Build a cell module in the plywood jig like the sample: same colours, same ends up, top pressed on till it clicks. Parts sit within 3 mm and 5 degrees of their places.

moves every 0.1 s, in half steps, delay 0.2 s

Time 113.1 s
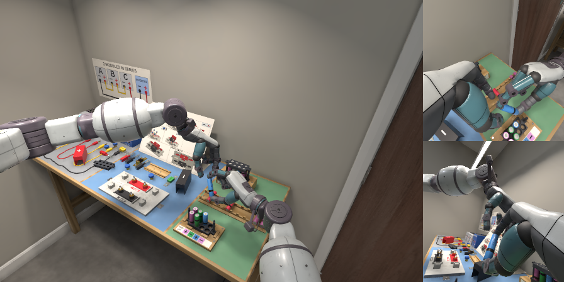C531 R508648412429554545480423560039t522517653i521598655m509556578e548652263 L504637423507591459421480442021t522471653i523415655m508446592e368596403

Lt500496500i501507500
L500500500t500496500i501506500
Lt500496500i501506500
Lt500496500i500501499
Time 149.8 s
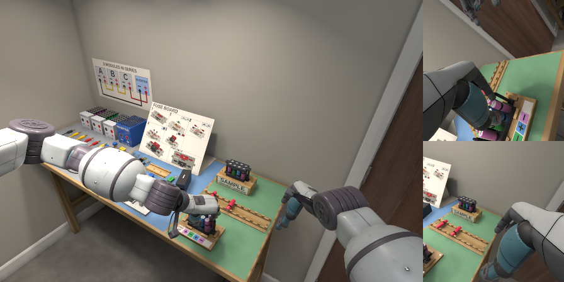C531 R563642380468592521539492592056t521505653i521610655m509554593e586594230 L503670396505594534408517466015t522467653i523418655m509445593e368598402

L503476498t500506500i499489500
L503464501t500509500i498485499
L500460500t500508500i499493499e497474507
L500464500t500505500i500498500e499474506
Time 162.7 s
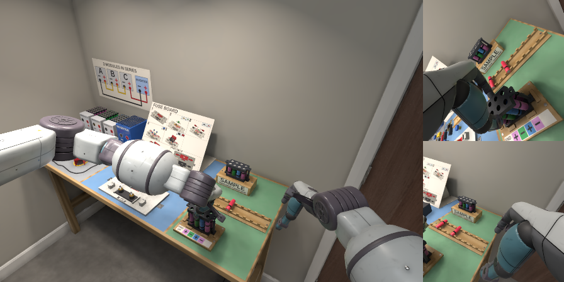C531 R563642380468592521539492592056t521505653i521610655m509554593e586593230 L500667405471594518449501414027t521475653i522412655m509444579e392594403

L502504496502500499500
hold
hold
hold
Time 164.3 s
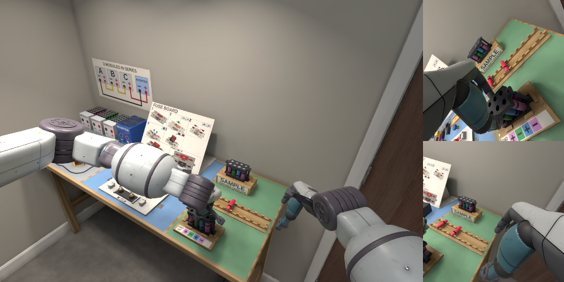C531 R563642380468592521539492592056t521505653i521610655m509554593e586593230 L500669405473595518450503414027t520475653i522412655m509444579e391596402

hold
L500500500
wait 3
L500500500
hold
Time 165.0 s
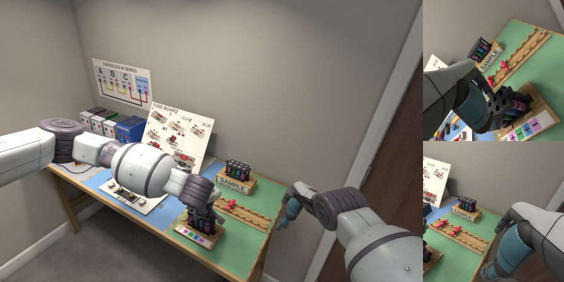C531 R563642380468592521539492592056t521505653i521610655m509554593e586593230 L500669405473595518450503414027t520475653i522412655m509444579e391596402

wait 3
Lt501491499i501509499
Lt500501500i500501500
Li500499500
Lt500501500
Li500499500
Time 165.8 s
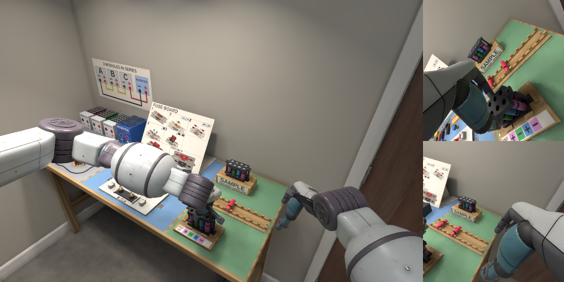C531 R563642380468592521539492592056t521505653i521610655m509554593e586593230 L500669405474595518449503414029t520476653i522410655m509444579e391596402

Lt500501500
Lt500505500i499495500m500500501
Lt501509500i499490499m500501506
Lt502507500i500491499m500502509
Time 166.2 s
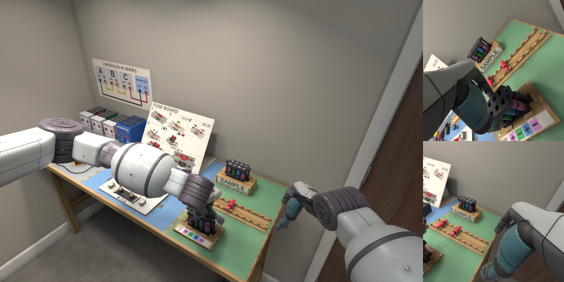C531 R563642380468592521539492592056t521505653i521610655m509554593e586593230 L500669405473595518449502414030t519477653i522409655m509444579e391596402

Lt502503500i500496500m500502509
Lt501499500m500500507
Lm500499505
L500494500
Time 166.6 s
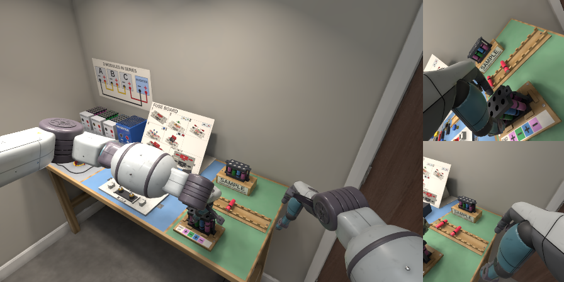C531 R563642380468592521539492592056t521505653i521610655m509554593e586593230 L500669405473595518449502414041t521485653i521400655m509446588e391596402

L502482499
L502470499500504500500m500500501
L502466499497512499500
L499472498494522499500
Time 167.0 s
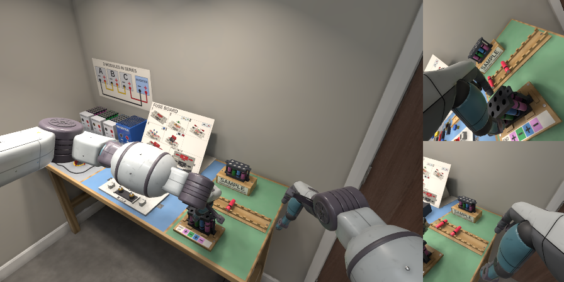C531 R563642380468592521539492592056t521505653i521610655m509554593e586593230 L500666405474595518449503414040t521483653i521401655m509445592e391595403

L497486499492530498500
L496496500492536498500e452482507
L497500499491538496500
L498498501491538496500
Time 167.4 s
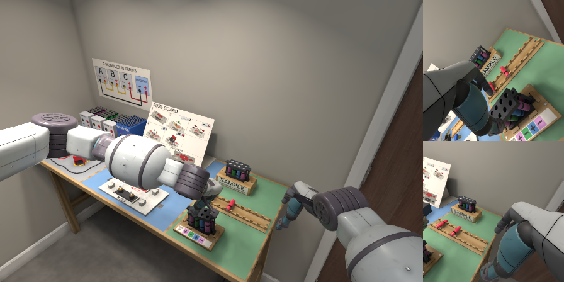C531 R563642380468592521539492592056t521505653i521610655m509554593e586593230 L500662404477595519435500424040t521483653i521401655m509445593e383592404

L497502499489538498500
L497500499489538498500
L497500499489536498500e461484501
L497500502489536498500
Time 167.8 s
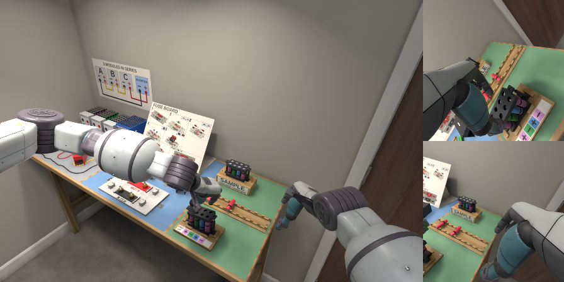C531 R563642380468592521539492592056t521505653i521610655m509554593e586593230 L500662404483597519419497441040t521483653i521401655m509445593e376590405

L498502501491538496500
L498502501491538496500
L497500502489538498500e475482502
L497498502489538498500
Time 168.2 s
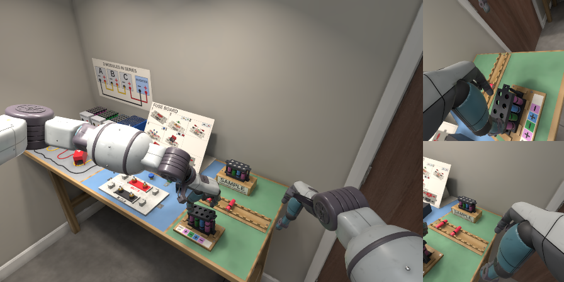C531 R563642380468592521539492592056t521505653i521610655m509554593e586593230 L500662404489598517405495468040t521483653i521401655m509445593e368586405

L498500501489536498500
L499500503489536498500
L499500503489538498500e496488500
L499500503489538498500
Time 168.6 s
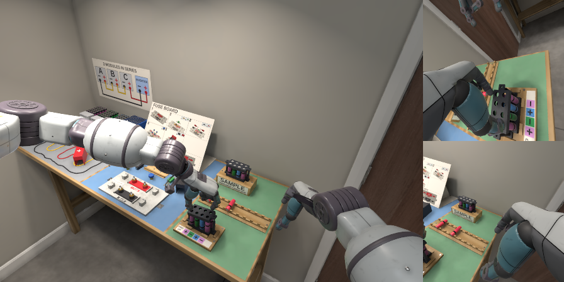C531 R563642380468592521539492592056t521505653i521610655m509554593e586593230 L500662404494599512400495495040t521483653i521401655m509445593e365583405

L498500501491536496500
L498502501491536496500
L498502501489536498500
L501498502490536499500e516516499
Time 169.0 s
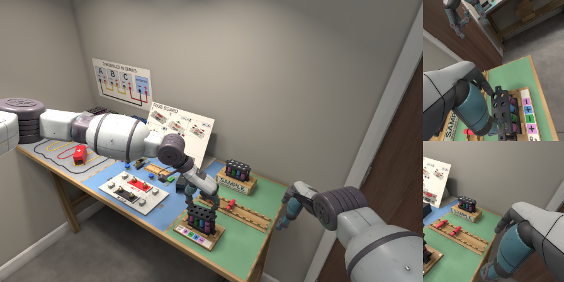C531 R563642380468592521539492592056t521505653i521610655m509554593e586593230 L500662404499600507402497522040t521483653i521401655m509445593e365584405

L501500502492534498500
L501500502493528497500
L498502501494520499500
L500500500497512499500
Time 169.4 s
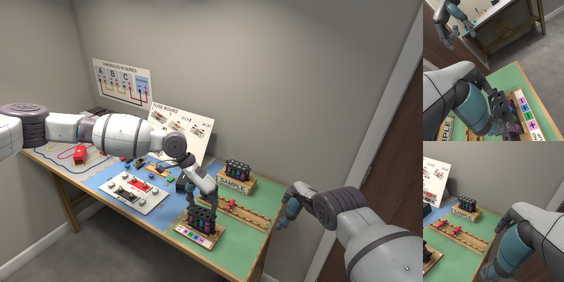C531 R563642380468592521539492592056t521505653i521610655m509554593e586593230 L500661404501600501410501543040t521483653i521401655m509445593e367586405

hold
L500500500
hold
hold
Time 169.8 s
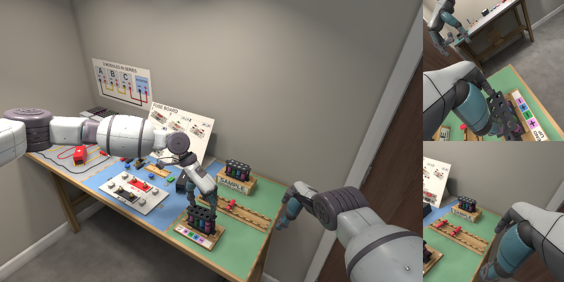C531 R563642380468592521539492592056t521505653i521610655m509554593e586593230 L500662404502600498414503552040t521483653i521401655m509445593e369589404

hold
Lt500487500i504509500m499503501
Lm499498505
Lt500488500i504509500m499498505
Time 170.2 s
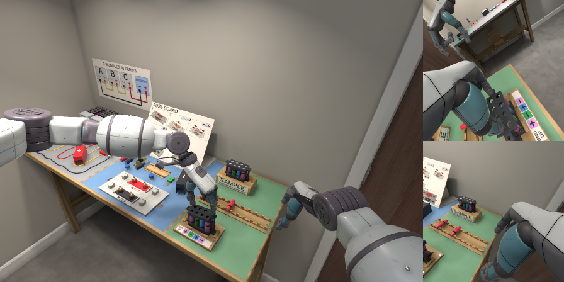C531 R563642380468592521539492592056t521505653i521610655m509554593e586593230 L500662404502600499414502551040t521483653i521401655m509445593e369589404

Li503508500m500498505
Li503507500m500498505
Li503505500m500498505
Li503502500m500498505
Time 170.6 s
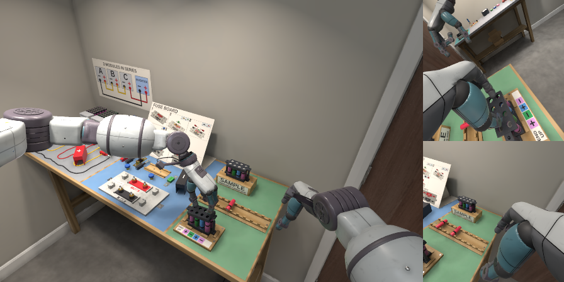C531 R563642380468592521539492592056t521505653i521610655m509554593e586593230 L500662404502600499414502551022t521470653i526411655m508444598e369589404

Lm500497505
Lm500497505
Lm499497505
Lm499497505
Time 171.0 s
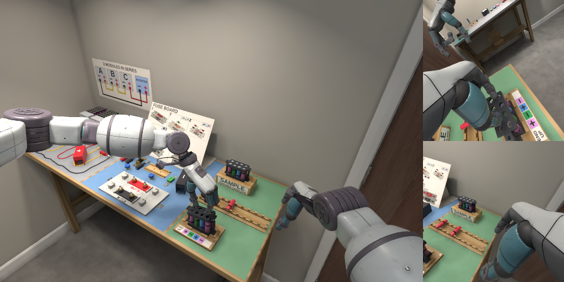C531 R563642380468592521539492592056t521505653i521610655m509554593e586593230 L500662404502600499414502551020t521469653i530416655m508442605e369589404

Lm500497505
Lm500496505
Lm500496505
Lm500496505
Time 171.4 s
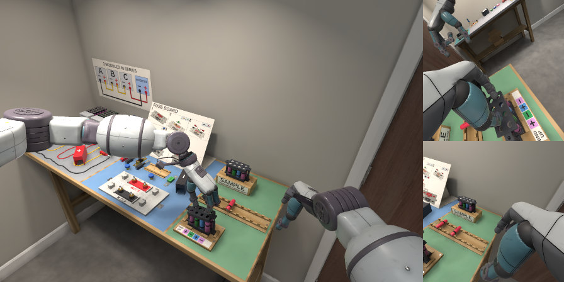C531 R563642380468592521539492592056t521505653i521610655m509554593e586593230 L500662404502600499414502551022t521469653i530416655m507438610e369589404

Lm500498504
Lm500499503
L500502500m500500503
L500508500501500502500m500500503
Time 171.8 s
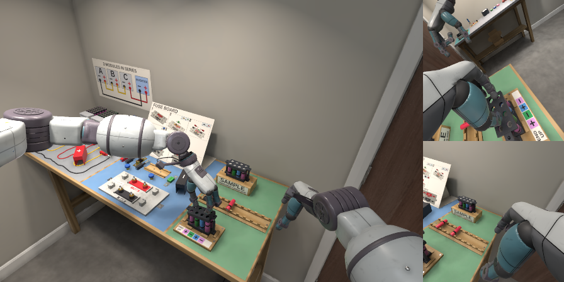C531 R563642380468592521539492592056t521505653i521610655m509554593e586593230 L500662404502600499414502551024t521469653i530416655m507434617e369589404

L500514500m500500503
L501516502m500500503
L501516502m500500503
L500512500m500499503
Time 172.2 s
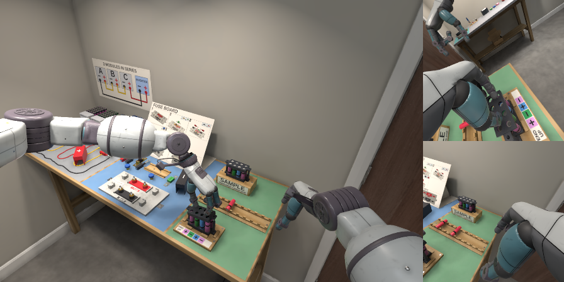C531 R563642380468592521539492592056t521505653i521610655m509554593e586593230 L500663404501600499414502551024t521469653i530416655m507434621e370590404

L497516499m500499503
L498518501m500499503e503500501
L498522501i500499500m500500503
L497522502m500500503
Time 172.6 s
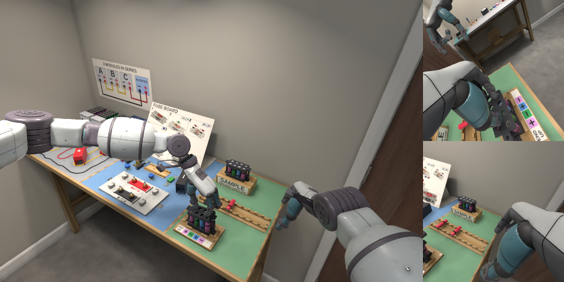C531 R563642380468592521539492592056t521505653i521610655m509554593e586593230 L500664404502600499414502551024t521469653i530417655m507433625e370591404

L497524502m500499503
L497524502m500499503
L498520501m500499503
L497522502m500499503
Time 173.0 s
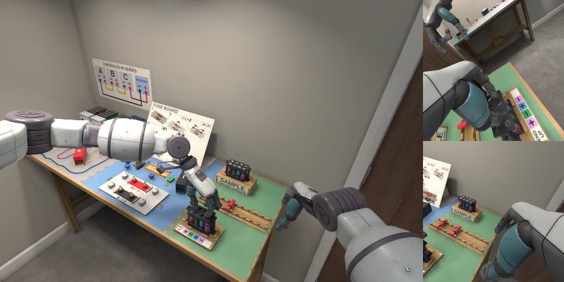C531 R563643380468592521539492592056t521505653i521610655m509554593e586593230 L500667404502600498414503551025t521469653i530417654m507432629e370591404

L497526502m499499503
L497530502t500501500m499499503
L497532502t500501501m500499503
L497534502t501500501m500499503
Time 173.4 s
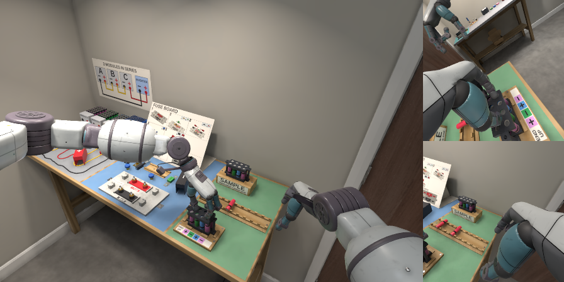C531 R563642380468592521539492592056t521505653i521610655m509554593e586593230 L500667404502600499414502551025t521470653i530417654m507431633e370592404

L495534503t501498501m500499503
L497530502498500501500t500501500m500499503
L497530499t500503500m500499503
Lt500506500m500499503
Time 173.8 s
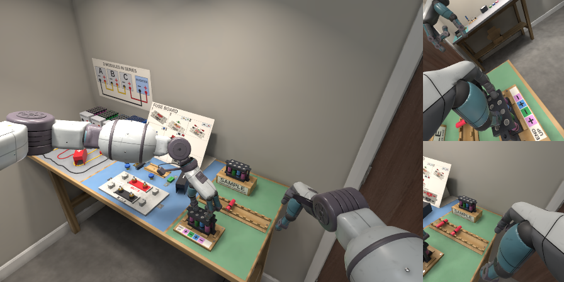C531 R563643380468592521539492592056t521505653i521610655m509554593e586593230 L500668404501600500414501551024t522468653i530416655m506430636e371591404

Lt500507501m500498503
L496524500t500504501m500498503
L496510500t501503501m500498503
L496492500
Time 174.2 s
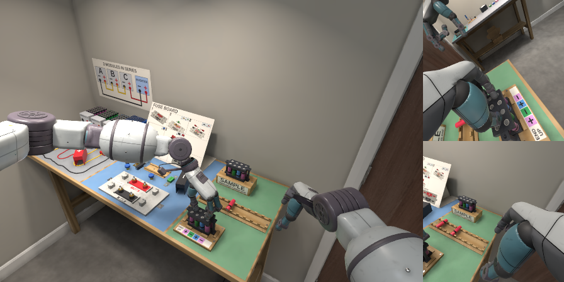C531 R563642380468592521539492592056t521505653i521610655m509554593e586593230 L500668404500600500414500551026t521469652i530418654m506428640e371591404

L496466500m500498503e489482502
L498448501t500502500e490470504
L499458498m500498502
Lm500498502
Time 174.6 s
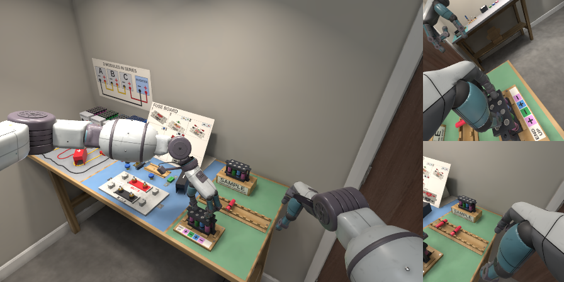C531 R563642381468592521539492592056t521505653i521610655m509554593e586593230 L500664404501600499414501551030t522472653i530417654m506426644e370588405

Lm500498502
Lm500499502
Lm500499502
Lm500499502
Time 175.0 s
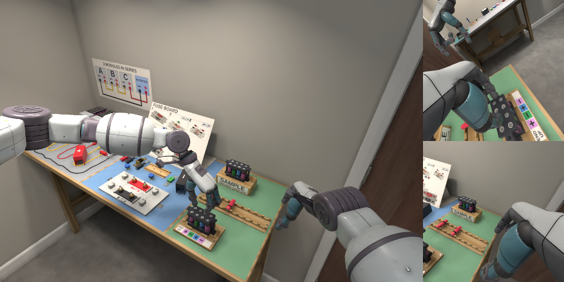C531 R563642380468592522539492592056t521505653i521610655m509554593e586593230 L500660404501600499414501551032t522472653i530417654m506423646e369587405

Lm500498502
R500500500 L500492500t500502500i493494500m501521473
R500500500 L500476500t500505500i493490500m502524448
L494458502498496497500t499509500i493488500m502519453
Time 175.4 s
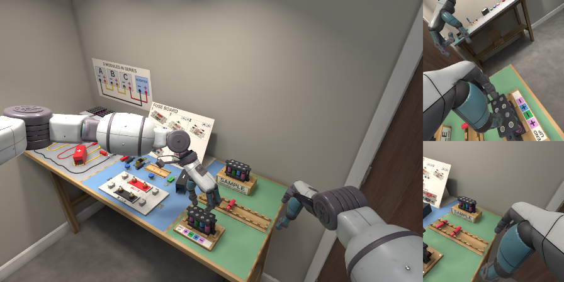C531 R563642380468592522539492592056t521505653i521610655m509554593e586593230 L500660404501600499414502551032t522472653i530417654m506422648e369587405

L476446503494490490500t499511500i496488500m501505475
L455442507488484484500t500512500i498489500e421490491
L438446511483478480500t500510500i499490500m500501497
L435452513480476477500m500499495
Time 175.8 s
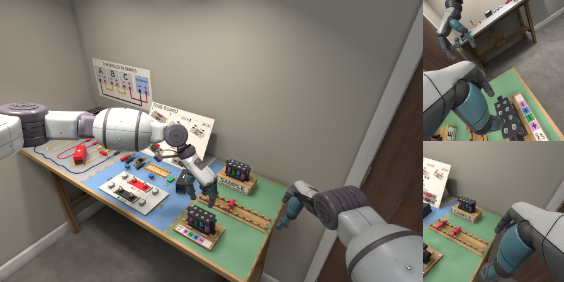C531 R564642380468592522539492592056t521505653i521610655m509554593e586593230 L497651404506600497412507547037t521481653i522402655m508446598e360585404

L438462511482478479500m500499496
L449470509484480482500
L461478506489486486500
L476488503492492491500
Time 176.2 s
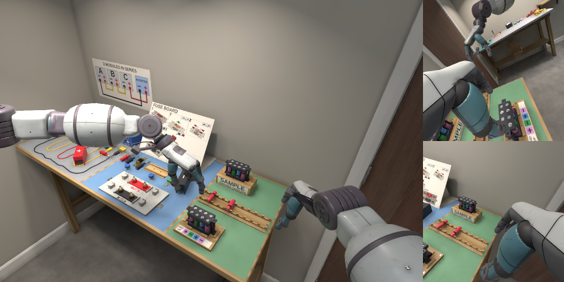C531 R563642380468592522539492592056t521505653i521610655m509554593e586593230 L486642406520597488408523533049t521489653i521395655m508446593e344586400

L489496502495496496500
hold
hold
hold
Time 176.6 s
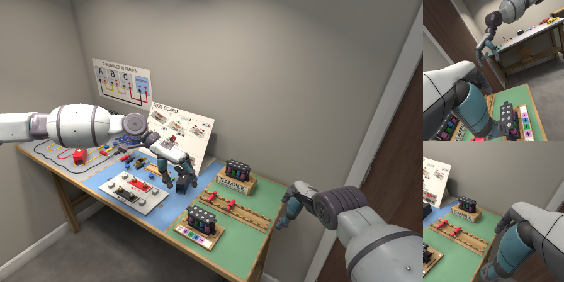C531 R563642380468592522539492592056t521505653i521610655m509554593e586593230 L481638407528595484408531525049t521490653i521394655m508446593e335587397

hold
hold
hold
hold
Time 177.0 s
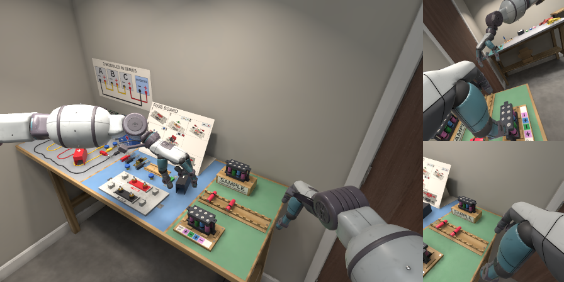C531 R563642380468592521539492592056t521505653i521610655m509554593e586593230 L481638407528595483408531524049t521490653i521394655m508446593e335587397

hold
hold
hold
hold
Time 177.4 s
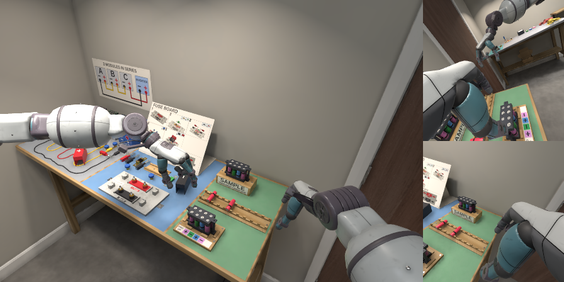C531 R563642380468592521539492592056t521505653i521610655m509554593e586593230 L481638407528595483408531524049t521490653i521394655m508446593e335587397

hold
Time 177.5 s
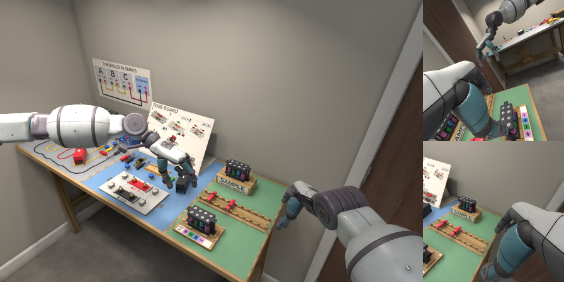C531 R563642380468592521539492592056t521505653i521610655m509554593e586593230 L481638407528595483408531524049t521490653i521394655m508446593e335587397

hold
L500500500
done
